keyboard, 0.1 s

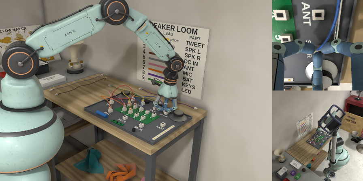R 147 578 1122, -10 99 9, 95 6 31, 9, tips 0 -14 133, 12 7 133, -8 4 129. Base. Camera 603, 1 39 92, 100 -2 0

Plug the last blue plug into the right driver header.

> d1 s1 x9
